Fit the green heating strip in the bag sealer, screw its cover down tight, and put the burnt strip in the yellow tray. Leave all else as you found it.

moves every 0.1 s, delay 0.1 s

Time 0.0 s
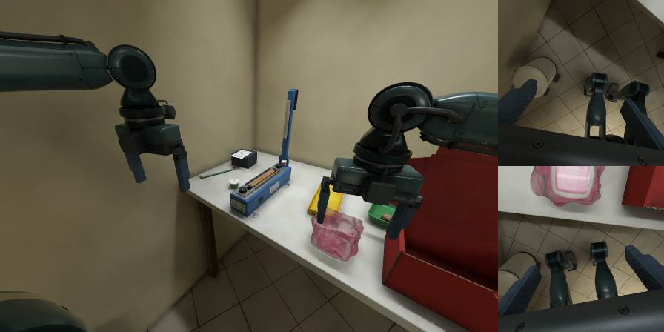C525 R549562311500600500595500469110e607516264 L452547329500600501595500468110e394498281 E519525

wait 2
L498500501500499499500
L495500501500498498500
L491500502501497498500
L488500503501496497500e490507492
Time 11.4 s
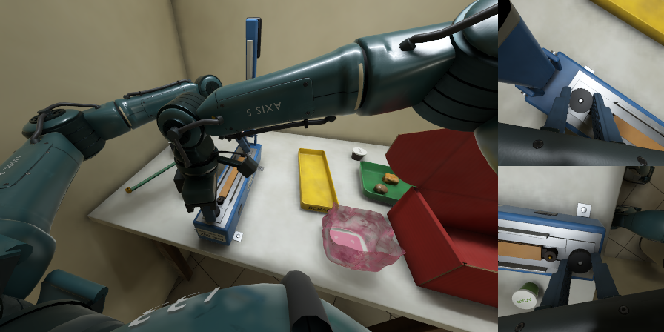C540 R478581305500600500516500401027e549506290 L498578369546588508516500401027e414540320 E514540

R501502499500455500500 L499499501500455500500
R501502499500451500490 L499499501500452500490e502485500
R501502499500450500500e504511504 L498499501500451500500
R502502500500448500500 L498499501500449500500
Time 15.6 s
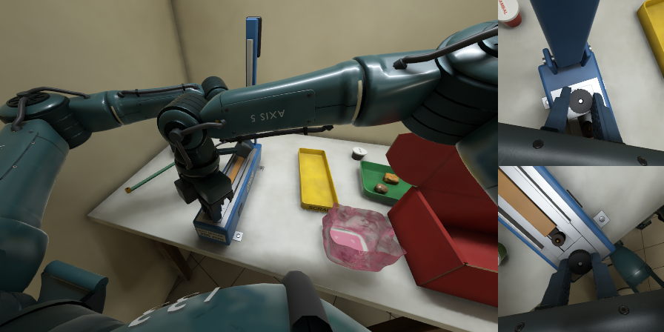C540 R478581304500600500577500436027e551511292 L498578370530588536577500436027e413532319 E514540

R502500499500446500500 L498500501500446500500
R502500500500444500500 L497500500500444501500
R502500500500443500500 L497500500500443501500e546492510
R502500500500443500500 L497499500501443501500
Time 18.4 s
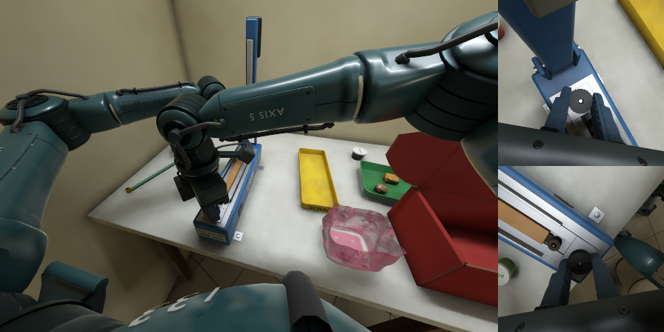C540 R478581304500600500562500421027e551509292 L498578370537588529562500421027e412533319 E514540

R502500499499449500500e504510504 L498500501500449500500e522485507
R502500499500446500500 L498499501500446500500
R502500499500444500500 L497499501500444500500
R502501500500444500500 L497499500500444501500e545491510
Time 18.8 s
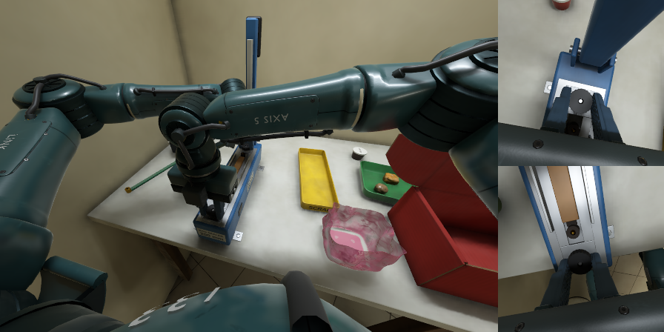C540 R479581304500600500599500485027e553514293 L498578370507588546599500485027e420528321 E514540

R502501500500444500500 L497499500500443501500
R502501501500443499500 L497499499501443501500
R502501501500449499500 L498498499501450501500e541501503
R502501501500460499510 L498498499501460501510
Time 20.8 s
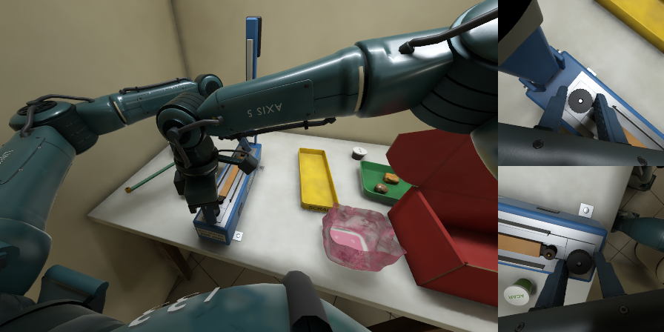C540 R478581304500600500516500401035e550507290 L499577369546588507516500401035e413536320 E514540

hold
hold
hold
R500500499500487500488 L500500501500487500488
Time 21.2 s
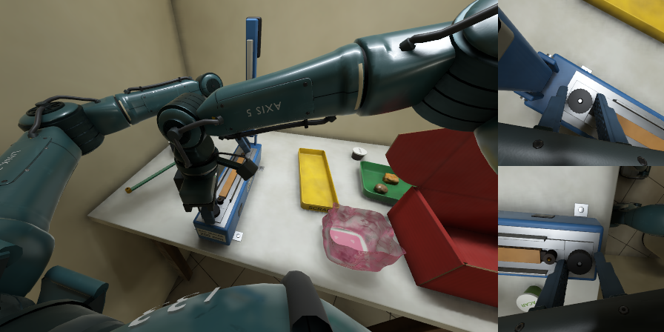C540 R478581305500600500504500400035e549506290 L499578369547588502504500400035e415537321 E514540

R500500499500474500500 L500499501501474500500
R501500499500462500500 L500499501501462500500
R501500498500455500500 L499499502500455500500e495484496
R501500498500452500500 L499499502500452500500
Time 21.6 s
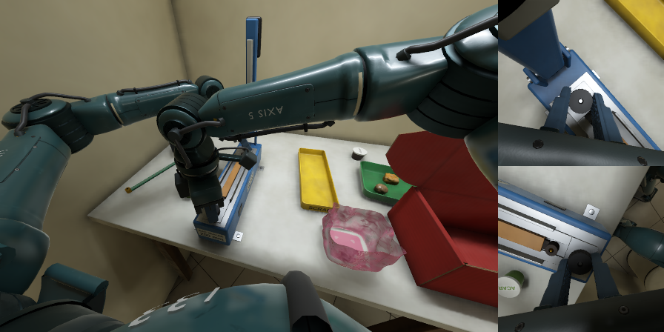C540 R478581304500600500544500410028e551508291 L499578369542588521544500410027e412535319 E514540

R501500498500451500494 L498499501500451500495
R502500499500449500500e504509504 L498499501500450500500
R502500499500447500500 L498499501500447500500
R502500499499445500500 L497499500500444500500
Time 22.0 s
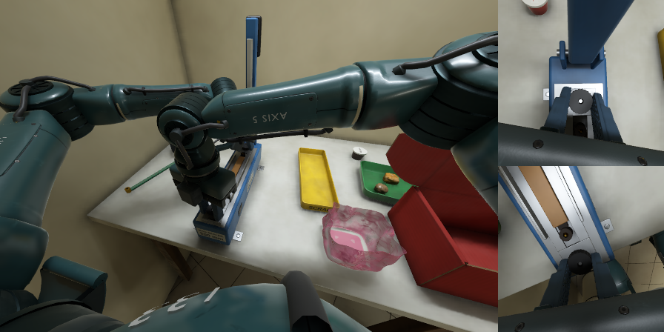C540 R478581304500600500592500462028e552513293 L498577370518588544592500461027e416528320 E514540

R502500500499443500500 L497499500500443500500e544490510
R502500500500443500500 L497499500500443500500
R502500501500443500500 L497498500501443500500
R502500501500448500500e502507502 L498498499501448500500e543500504
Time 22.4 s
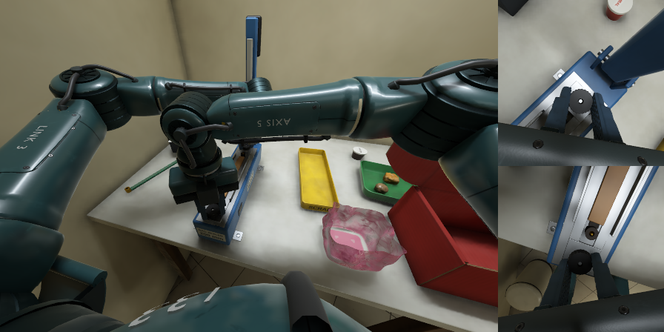C540 R479580304500600500595500532028e554518295 L497577370485588544595500532027e433525324 E514540

R502500501500458500500 L498498499501458500500
R501500501500477500510 L499498499501477500510
R500500500500504500507 L500498500500503500508
R499500499500528500509 L501500501500528500509
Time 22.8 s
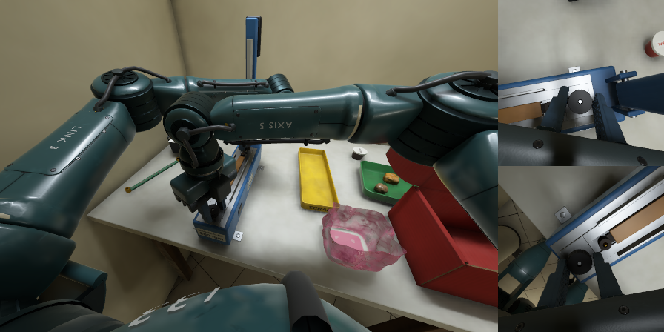C540 R479580304500600500561500579032e555521295 L496577370463588529561500579032e447525325 E514540

R498500498500544500500 L501501502500545499500e463496498
R498500499500553500500 L502501501499553499500
R498500499500556500500 L503501500499556500500
R498500500500557500500 L503501499499557500500e455506491
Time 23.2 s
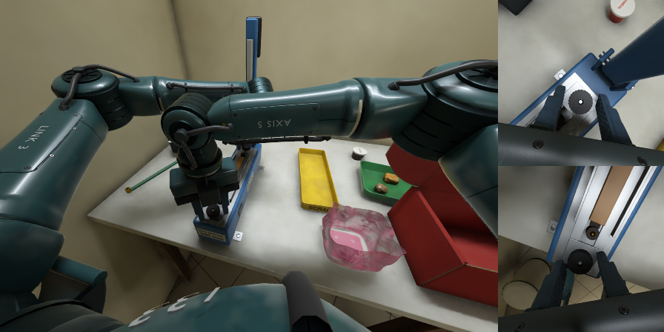C540 R479581304500600500594500535041e554518295 L497577370484588544594500535041e434525324 E514540

R498500500500557500500 L503501499499557500500
R498500500500555500500e495486495 L503500499500555499500
R498500501500552500500 L502501499500552499500
R499499501500550500494 L501500499500550500494
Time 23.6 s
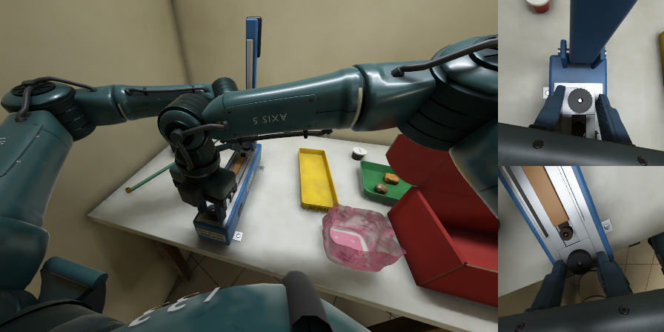C540 R478581304500600500585500447041e552513293 L498577370525588540585500447041e416529320 E514540

R499500501500549500500 L502500499500549500500
R499500501500549501500 L502500498500549500500e500511501
R499500502500543500500 L501500498500544500500
R500499501500535500488e496489494 L501500498500535500488
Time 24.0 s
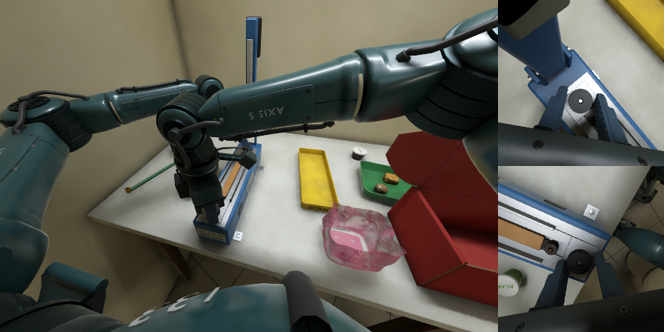C540 R478581304500600500531500405035e551509291 L499577369545588514531500405035e412534319 E514540

R500500500500512500500 L500501499500512500500
R500500499500486500500 L500500500501487500500
R501500498500467500500 L499500501501468501500
R501500498500457500494 L499500501500458501495e494486496
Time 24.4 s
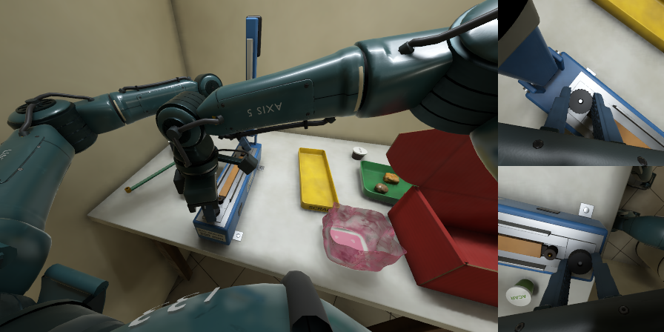C540 R478580304500600500525500403028e550507290 L499577369546588512525500403027e413535320 E514540

R501500498500453500500 L499500501500453500500
R502500498500451500500 L498500501500452500500
R502500499500450500500 L498500501500451500500e518483505
R502500499500448500500 L498500501500447501500
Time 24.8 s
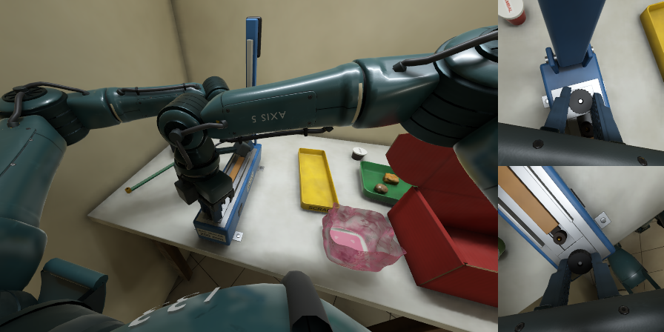C540 R478581304500600500581500441028e552512293 L498577370528588538580500440027e413530319 E514540

R502500499500445500500e504510504 L497500500500444501500
R502500500500444500500 L497500500500443500500
R502500500500444499500 L497499500501443500500
R502500501500444499500 L497499499501443501500e549496507
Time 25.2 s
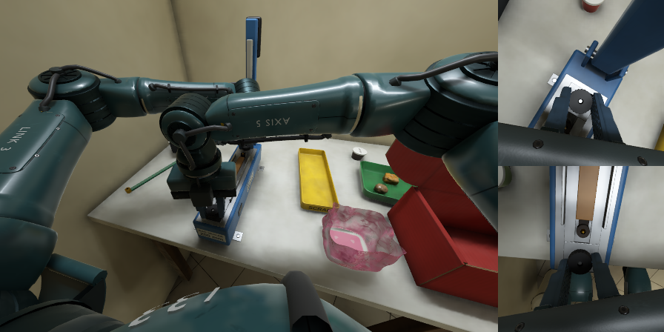C540 R479581304500600500599500516028e554517294 L497578370493588546599500516027e427525323 E514540

R502500501500445499500 L497499499501446501500
R502500501500454500500 L498499499501455501500
R501500501500469500510 L499499499501470500510
R500500500500496499507 L500499500500496500508
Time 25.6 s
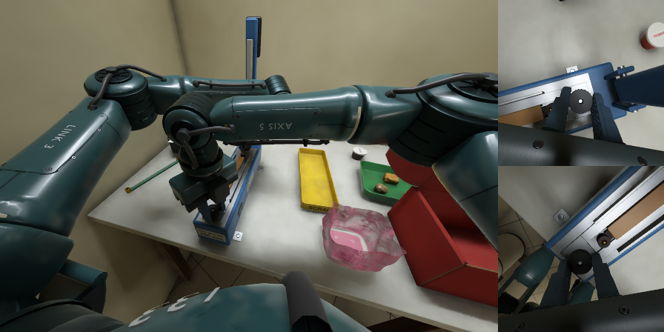C540 R479581304499600500564500576028e555521296 L496578370464588530564500577027e445525325 E514540

R499500499500521500510 L501499501500521500511e484496499
R498500499500541500500e498490497 L501500502500541500500
R499500499500551500500 L502500501500552500500
R498500499500556500500 L502501500499556499500e451499493
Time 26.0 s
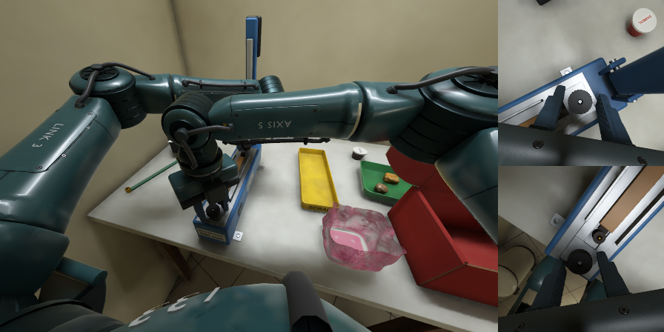C540 R479580304500600500587500549041e554520295 L497577370476588541587500549041e441524325 E514540

R498500499500556500500 L503500500499557499500
R498500500500557500500 L503500500499557500500
R498500501500556500500 L503501499500556500500
R498500501500553501500 L503501499500553500500e469512490
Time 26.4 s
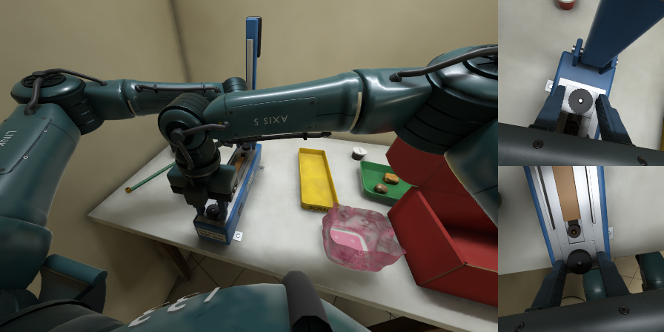C540 R479581304501600500595499470041e553515294 L498577370514588545595500470041e421526322 E514540

R498499501500550501494e496486494 L502500498500550500494
R499500501500549500500 L502499499500549500500
R499500501500548500500 L501501499500548500500
R499500501500544500500 L501501499500544500500
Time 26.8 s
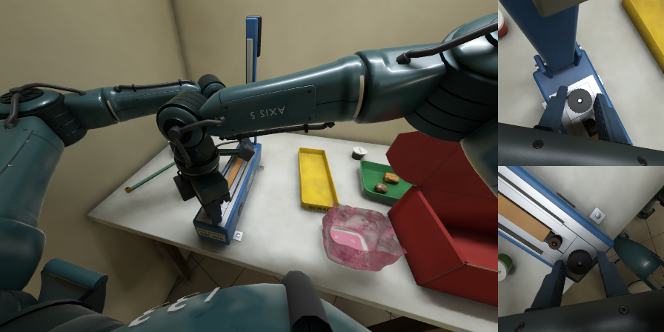C540 R478580304500600500551500414041e551510292 L499577370540588524551500414035e412531319 E514540

R500500501500538500500 L501500498500538500500
R500499501500522500488 L501500498500523500488
R500500500500496500500 L500501500500497500500e497496498
R500500498500474500500 L500500501501474500500
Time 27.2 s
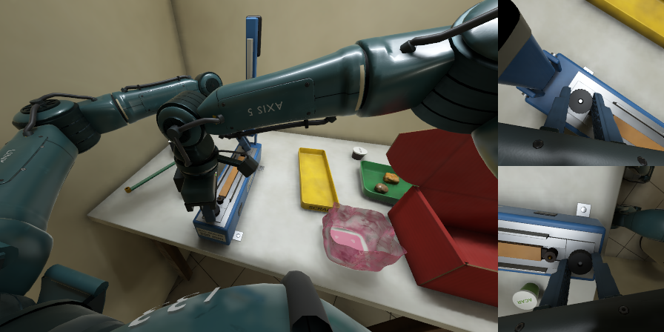C540 R478580305500600500511500401028e550507290 L499577369547588505511499401027e414536320 E514540

R501500498500461500500 L499500501501461501500
R501500498500454500494 L499500501500455501495
R501500498500451500500 L498500501500452500500
R502500499500451500500 L498500501500452500500e515483504
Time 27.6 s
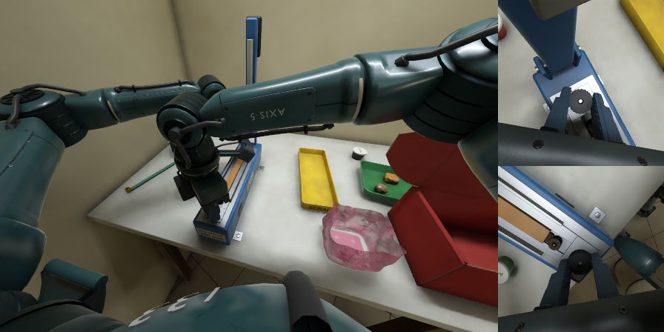C540 R478581304500600500556500417028e551510292 L499577370539588527557500418027e412531319 E514540

R502500499500449500500 L498500501500449500500
R502500499500446500500e504508503 L497500501500446501500
R502500500500444500500 L497500500500444501500
R502500500500443500500 L497500500500443501500e547491510
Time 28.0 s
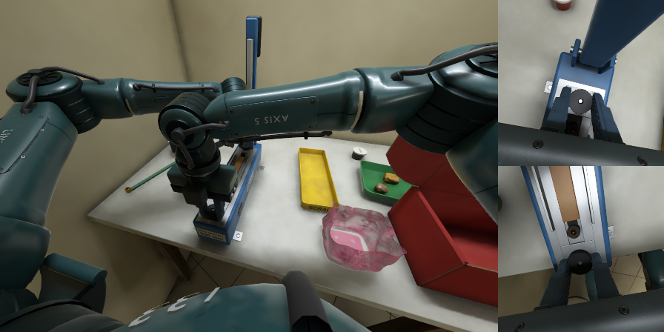C540 R479580304500600500599500487028e553515294 L498577370506588547599500487027e421525321 E514540

R502500500500443500500 L497499500500443501500
R502500501500444499500 L497499499501444501500
R502500501500451499500 L498499499501451501500e542501503
R502500501500461500500 L498499499501461500500
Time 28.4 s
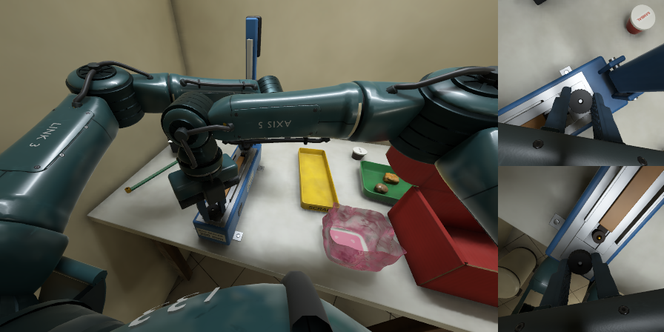C540 R479580304500600500578500563028e554520295 L497577370470588536578500563027e440523325 E514540

R501500501500475500500 L499499499501476500500
hold
L500499500501498500500
hold
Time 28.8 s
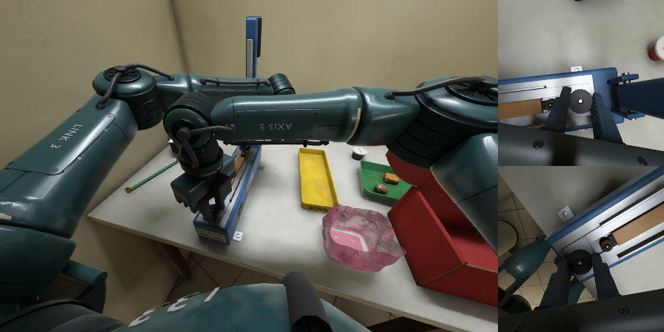C540 R479580304499600500556500583028e555522296 L496577369461589526556500583027e449524325 E514540

R500500500500501499510 L500499500501501500510
R500500500500509499507 L500499501501509500508
R499500499500521500510 L501499501500521500513
R499500498500536500500 L501500501500536500500e470494498
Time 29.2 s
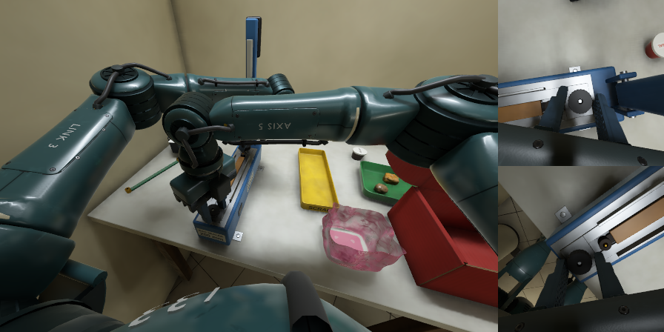C540 R479580304500600500563500577035e555522296 L496577370464588530563500578035e448524325 E514540

R498500498500548500500 L502501501500549500500
R498500499500554500500e497487496 L502501501499555500500
R498500500500557500500 L503501500499556500500
R498500500500557500500 L503500500499556500500e454506490
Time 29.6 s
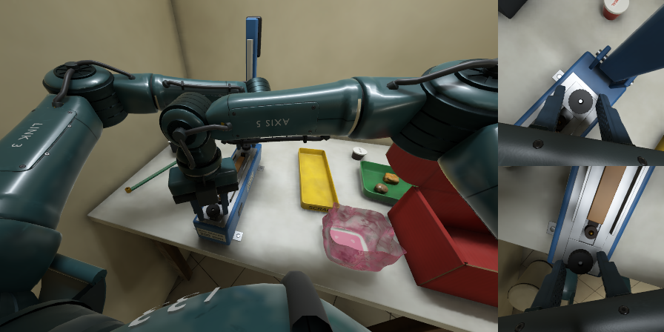C540 R479580304500600500598500519041e554518295 L497577370491588546598500519041e433523324 E514540

R498500500500556500500 L503500499499556500500
R498500500500554500500 L503500499500554499500
R498500501501552500500 L502501499500552499500
R499500501501550500494 L501500499500549500494e484513495
